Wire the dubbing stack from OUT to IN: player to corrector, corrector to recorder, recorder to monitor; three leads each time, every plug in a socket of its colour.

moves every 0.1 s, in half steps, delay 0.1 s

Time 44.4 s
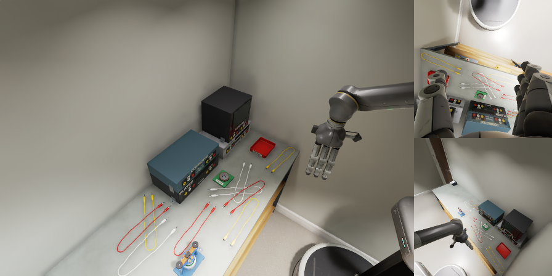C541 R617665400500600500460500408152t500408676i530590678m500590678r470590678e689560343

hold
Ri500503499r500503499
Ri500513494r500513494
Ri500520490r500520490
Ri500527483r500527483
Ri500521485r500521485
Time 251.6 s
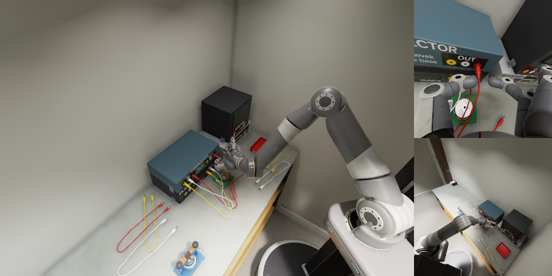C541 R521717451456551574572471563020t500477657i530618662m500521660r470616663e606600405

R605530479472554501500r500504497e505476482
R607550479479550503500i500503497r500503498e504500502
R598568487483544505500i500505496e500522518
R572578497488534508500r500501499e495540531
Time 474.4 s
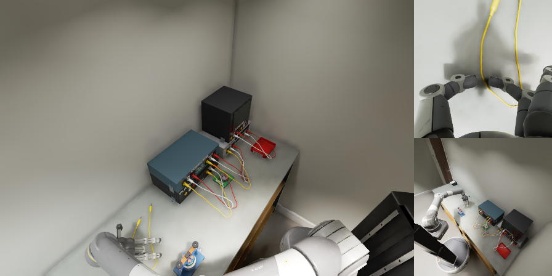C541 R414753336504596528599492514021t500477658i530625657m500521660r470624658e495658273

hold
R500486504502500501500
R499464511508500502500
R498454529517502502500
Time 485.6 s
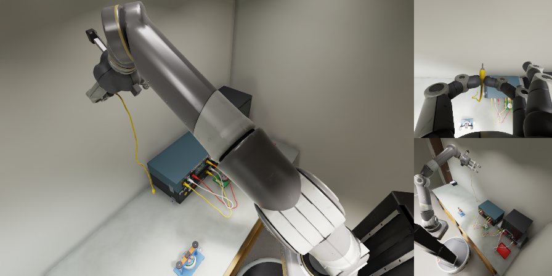C541 R432576383451569553566490574004t500484659i530593677m500511661r470593677e533575290

hold
hold
hold
hold
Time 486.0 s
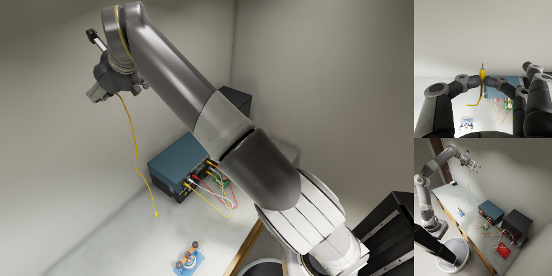C541 R432576383451569553566490574004t500484659i530593677m500511661r470593677e533575290

hold
hold
hold
hold
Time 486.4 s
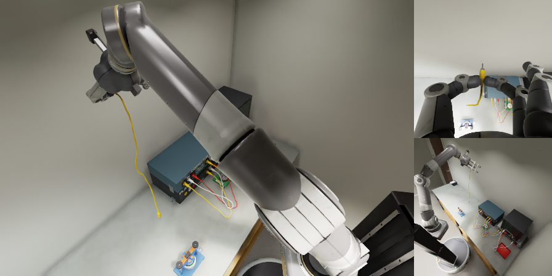C541 R432576383451569553566490574004t500484659i530593677m500511661r470593677e533575290

hold
hold
hold
hold
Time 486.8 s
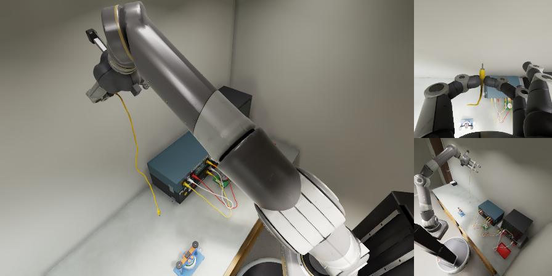C541 R432576383451569553566490574004t500484659i530593677m500511661r470593677e533575290

hold
hold
hold
hold
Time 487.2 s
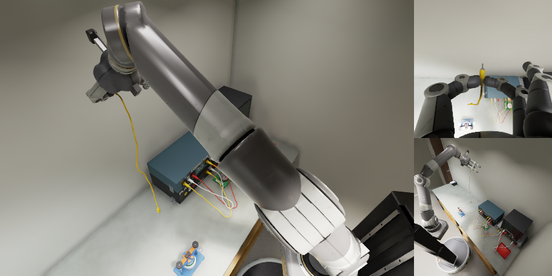C541 R432576383451569553566490574004t500484659i530593677m500511661r470593677e533575290

hold
hold
hold
hold
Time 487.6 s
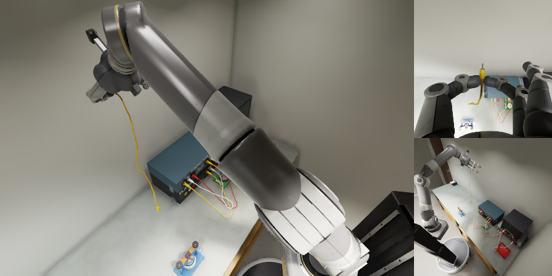C541 R432576383451569553566490574004t500484659i530593677m500511661r470593677e533575290

hold
hold
hold
hold
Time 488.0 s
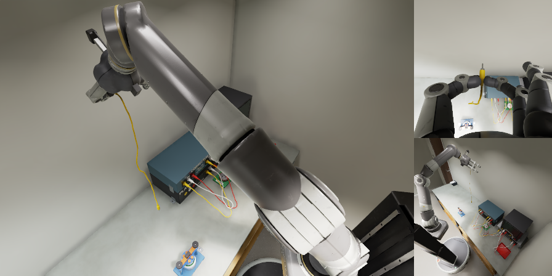C541 R432576383451569553566490574004t500484659i530593677m500511661r470593677e533575290

hold
hold
hold
hold
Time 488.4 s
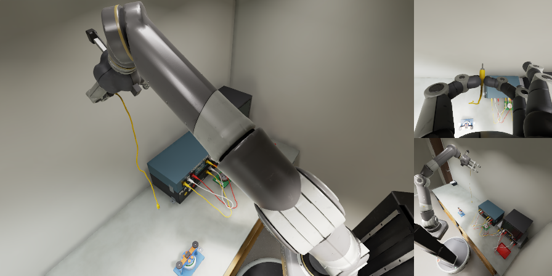C541 R432576383451569553566490574004t500484659i530593677m500511661r470593677e533575290

hold
hold
hold
hold
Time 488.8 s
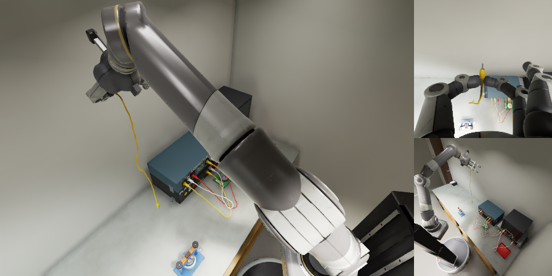C541 R432576383451569553566490574004t500484659i530593677m500511661r470593677e533575290

hold
hold
hold
hold
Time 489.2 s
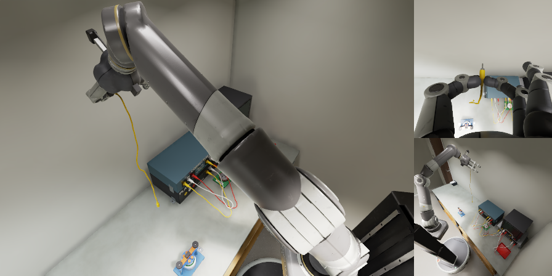C541 R432576383451569553566490574004t500484659i530593677m500511661r470593677e533575290

hold
hold
hold
hold
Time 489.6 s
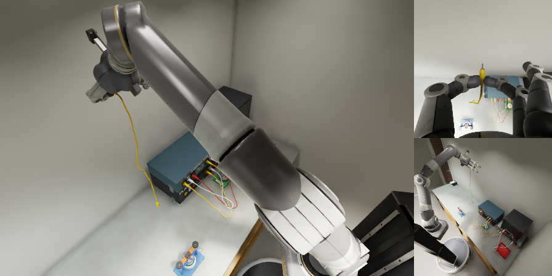C541 R432576383451569553566490574004t500484659i530593677m500511661r470593677e533575290

hold
hold
hold
hold
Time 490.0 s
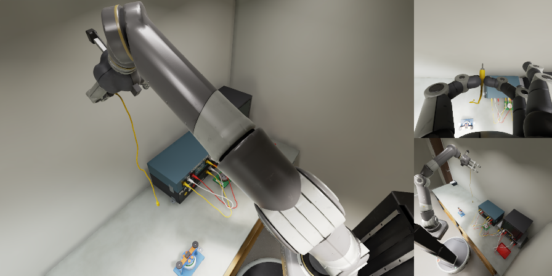C541 R432576383451569553566490574004t500484659i530593677m500511661r470593677e533575290

hold
hold
hold
hold
hold
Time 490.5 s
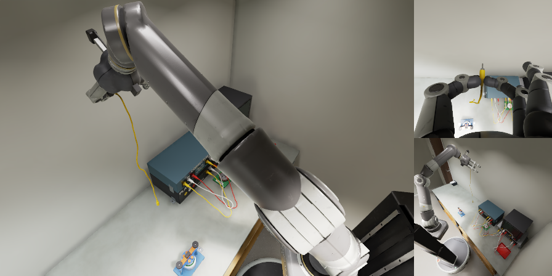C541 R432576383451569553566490574004t500484659i530593677m500511661r470593677e533575290

hold
hold
R525492500499502502500
R553484504496508503500
R575478526495516504500e527486488
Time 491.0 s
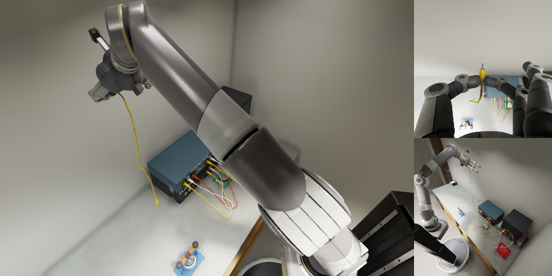C541 R438575383451569554568491573004t500484659i530593677m500511661r470593677e537573288

R581482552494520506500i500501499m500480487r500501500e518490501
R580488567493520505500t500515490m500477484e517488514
R581490572494516503500
R586492573494510499500t500511493i500499501m500482489r500499501
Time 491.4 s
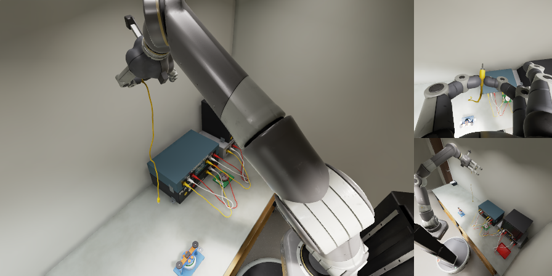C541 R456571397456570557578497563004t500484659i530594676m500511661r470594677e541570290

R586498568495502497500i500500501r500499500
R585506565494494494500
R589508563493490492500t500513492m500481487r500501499
R591510562493486492500t500515490m500477484
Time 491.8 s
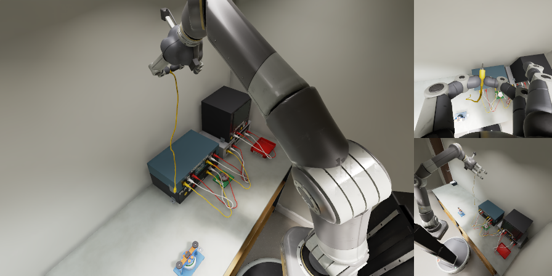C541 R475572411457574552576497565004t500484659i530594677m500511661r470593677e550565299

R590512561494482490500t500517488i500500499m500474481
R588514556495478488500t500519487m500471478
R588516551495478488500t500522484i500501499m500467473e518494546
R589522545494480490500t500523483m500466472e515498543
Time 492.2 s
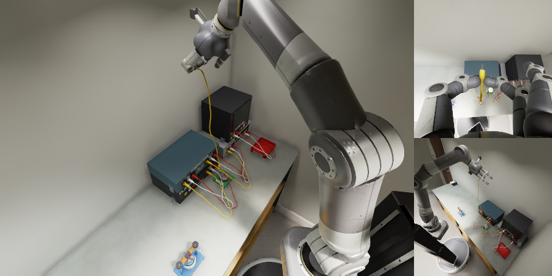C541 R495575423456579543564494577004t500484659i530594676m500511661r470594676e558562310

R590526540493480492500e521498541
R594530532492482493500e524498536
R597538519490484494500
R593548501486488497500
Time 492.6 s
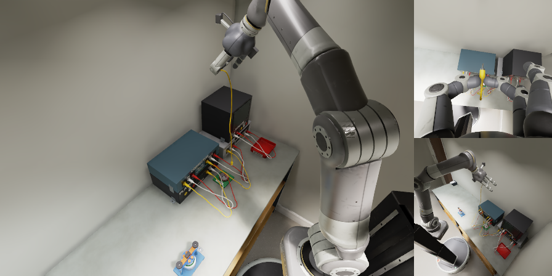C541 R515583430455584531552496585004t500484659i530594676m500511661r470594676e563561318

R590552486484494500500
R583560478484498500500
R578568475484498500500
R570578489
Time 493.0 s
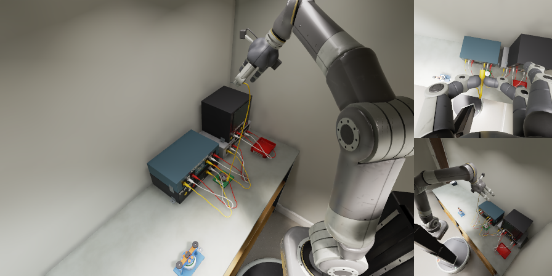C541 R532594427453586521549506587004t500484659i530594676m500511661r470594676e572559317

R563584510495500497500
R555586524498502495500
R546586537504502493500
R544584545508500493500
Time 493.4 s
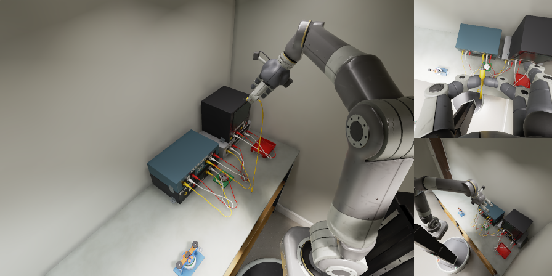C541 R545613429454587518550508587004t500484659i530594676m500511661r470594676e576559317

R544584552511500492500
R537582557512502491500e448518540
R532582561514502492500e450522545
R530580562516502491500
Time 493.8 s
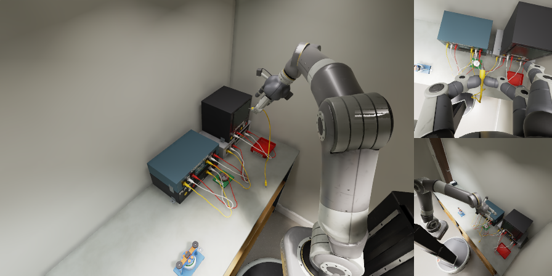C541 R555633443460588526549497587004t500484659i530594676m500511661r470594676e564563328

R530578565516502491500
R527576567516502493500
R526576569517502494500
R527574572518502496500
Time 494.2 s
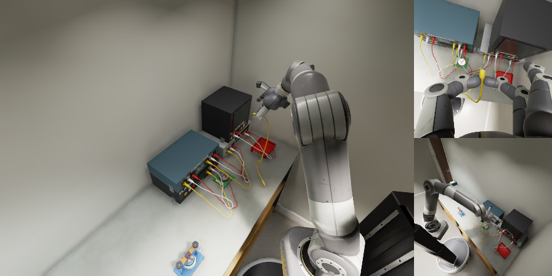C541 R561649455464587534550487586004t500484659i530594676m500511661r470594676e558568337

R526570574519502499500
R523568579521500500500
R521566582520500502500e494544570
R519562586519502506500e501550573
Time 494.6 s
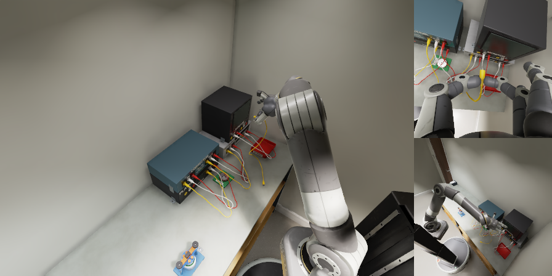C541 R567667474464581546549475583004t500484659i530594676m500511661r470594676e555578356

R515558588522500510500e512552573
R513552592523500513500
R511550595522500514500
R509556592520500513500
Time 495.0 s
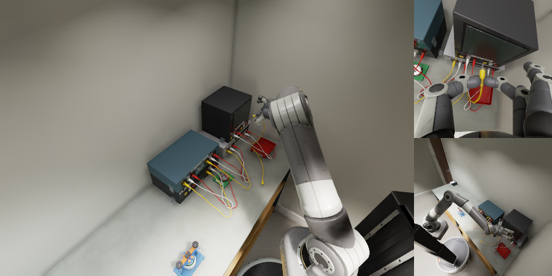C541 R570678492459572556551468580004t500484659i530594676m500511661r470594676e558588369

R508564584518502512500
R508574573513506509500
R509582562509508505500
R510590549503510502500
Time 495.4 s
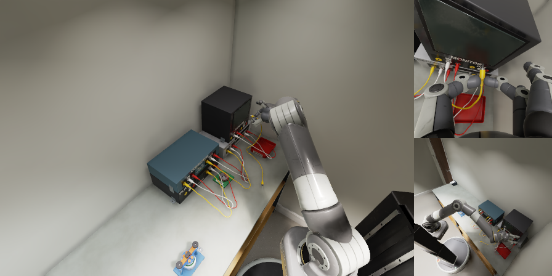C541 R574696511455563564556464575004t500484659i530594676m500511661r470594676e565608387

R509596537500512500500
R506600526497514496500e490572531
R505602521496514495500e486570524
R498604517493512496500e488572521
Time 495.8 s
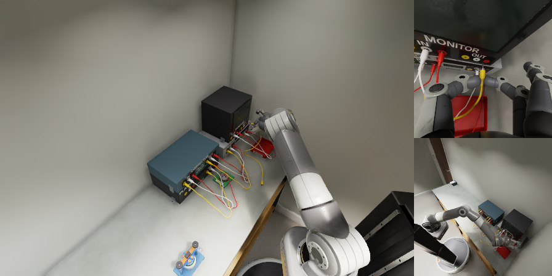C541 R577718517463566565562465570004t500484659i530594676m500511661r470594676e565624394

R491604511492512498500
R483596506494508499500
R476584503496506500500
R476564498497504501500
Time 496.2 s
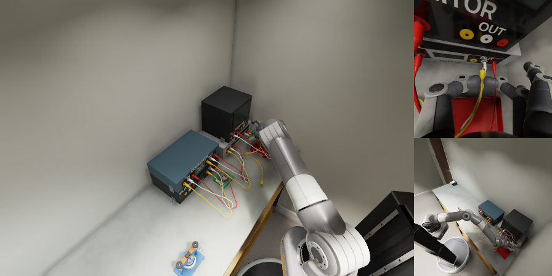C541 R575737519467570564566468568004t500484659i530594676m500511661r470594676e565635397

R478544495
R487522495m500465472
R495506497500500500500t500520486i500497502m500469477r500497501
Rt500517489i500493503m500473482r500492503
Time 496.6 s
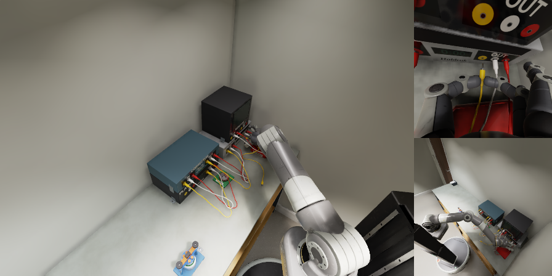C541 R572746518468570564567469568004t500484659i530594676m500511661r470594676e563642398

Rt500514491i500493503m500478486
Rt500513493i500498501m500480488r500498501
Rt500513492i500502499r500503499
Ri500504498r500505498
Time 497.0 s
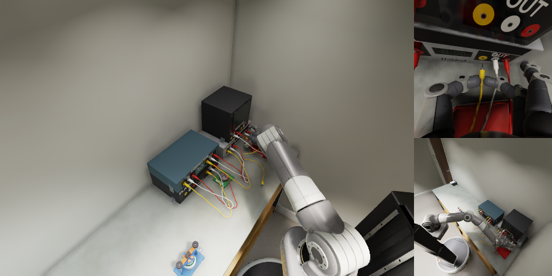C541 R572746518468570564567469568004t500484659i530589678m500511662r470589678e563642398

R499498502
Ri500503499m500480487r500503499
hold
hold
R498500499506500506500
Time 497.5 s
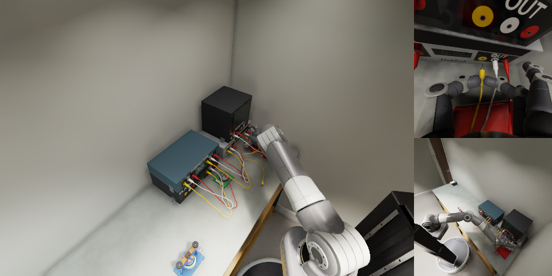C541 R572746518468570564567469568004t500484659i530593677m500511662r470593677e563642398

R497502501510500510500
R495502504507500508500t500514491i500501500m500478486r500501500
R490500506t500513492m500480487
R490500506
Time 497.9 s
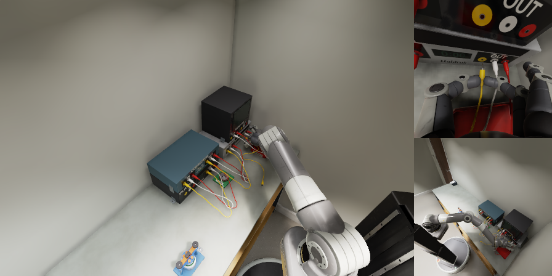C541 R571746519464565567568469566004t500484659i530594677m500511662r470594677e565642398

R491500504
R494500503
R494500503
hold
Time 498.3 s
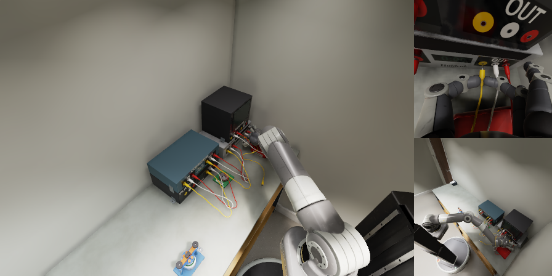C541 R569746520464565567568470566004t500484659i530595677m500511662r470595676e565643399

hold
hold
hold
R501498503504500502500
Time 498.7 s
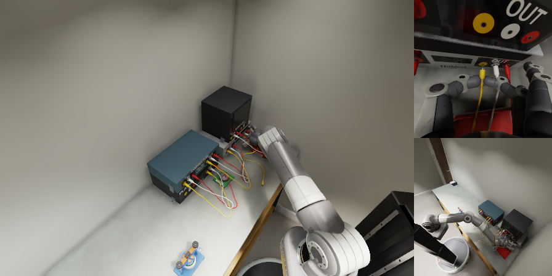C541 R569746520464565567568470566004t500484659i530595677m500511662r470595676e565643399

R503498504505500503500
R504498505504500505500
R503496506504500505500t500514491m500478485
R501496507t500516490m500475483
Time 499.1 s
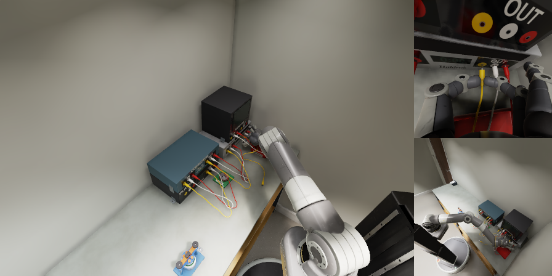C541 R569746521462562568569470566004t500484659i530595677m500511662r470595676e566644399

R497498505t500518488m500472479
R493498505t500521487m500469476
R490498506t500522485m500466473
R488498505t500524483m500464469
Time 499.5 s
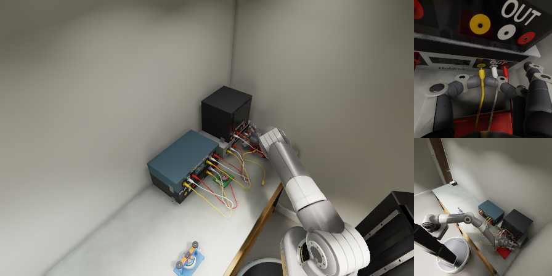C541 R568745522462562569569469566004t500484659i530595677m500511662r470595676e566645399

R487498507
R487498507
R484498507
hold
